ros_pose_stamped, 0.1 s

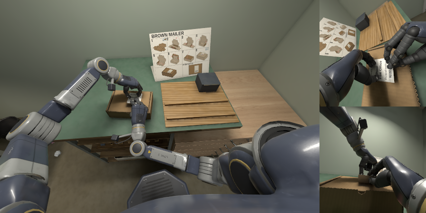R 503 25 922, 92 13 -36, 38 -41 83, 1, tips 12 35 125, 24 49 125, 6 52 124, -9 41 61, -21 40 55. L 570 14 904, -2 1 -100, -13 99 1, 32, tips 15 -22 125, 24 -69 125, 6 -68 124, -10 -40 66, -21 -39 59. Base. Head -14 54. Camera 99 -18 1420, 56 -14 -81, -25 -97 0
right_pose: {position: {x: 0.5026, y: 0.0252, z: 0.9222}, orientation: {x: 0.672, y: 0.478, z: 0.502, w: 0.262}}
right_gripper: {position: 0.0008}
right_thumb: {thumb_x: 0.0125, thumb_y: 0.0347, thumb_z: 0.1248}
right_index: {index_x: 0.0238, index_y: 0.0490, index_z: 0.1253}
right_middle: {middle_x: 0.0062, middle_y: 0.0520, middle_z: 0.1243}
right_ring: {ring_x: -0.0095, ring_y: 0.0408, ring_z: 0.0610}
right_little: {little_x: -0.0209, little_y: 0.0405, little_z: 0.0551}
left_pose: {position: {x: 0.5704, y: 0.0135, z: 0.9041}, orientation: {x: 0.065, y: -0.998, z: -0.006, w: 0.010}}
left_gripper: {position: 0.0321}
left_thumb: {thumb_x: 0.0154, thumb_y: -0.0216, thumb_z: 0.1245}
left_index: {index_x: 0.0237, index_y: -0.0694, index_z: 0.1248}
left_middle: {middle_x: 0.0065, middle_y: -0.0681, middle_z: 0.1240}
left_ring: {ring_x: -0.0098, ring_y: -0.0402, ring_z: 0.0662}
left_little: {little_x: -0.0210, little_y: -0.0389, little_z: 0.0595}
base: {forward: 0.0000, left: 0.0000, turn_left: 0.000}
head: {pan: -0.251, tilt: 0.950}

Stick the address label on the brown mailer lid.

right_pose: {position: {x: 0.5025, y: 0.0262, z: 0.9244}, orientation: {x: 0.671, y: 0.479, z: 0.503, w: 0.261}}
right_gripper: {position: 0.0000}
right_thumb: {thumb_x: 0.0145, thumb_y: 0.0392, thumb_z: 0.1244}
right_index: {index_x: 0.0235, index_y: 0.0478, index_z: 0.1252}
right_middle: {middle_x: 0.0062, middle_y: 0.0521, middle_z: 0.1242}
right_ring: {ring_x: -0.0096, ring_y: 0.0405, ring_z: 0.0612}
right_little: {little_x: -0.0206, little_y: 0.0405, little_z: 0.0551}
left_pose: {position: {x: 0.5698, y: 0.0171, z: 0.8850}, orientation: {x: 0.065, y: -0.998, z: -0.009, w: 0.014}}
left_gripper: {position: 0.0269}
left_thumb: {thumb_x: 0.0154, thumb_y: -0.0286, thumb_z: 0.1230}
left_index: {index_x: 0.0237, index_y: -0.0688, index_z: 0.1250}
left_middle: {middle_x: 0.0065, middle_y: -0.0681, middle_z: 0.1245}
left_ring: {ring_x: -0.0098, ring_y: -0.0402, ring_z: 0.0642}
left_little: {little_x: -0.0214, little_y: -0.0388, little_z: 0.0588}
base: {forward: 0.0000, left: 0.0001, turn_left: 0.000}
head: {pan: -0.248, tilt: 0.949}
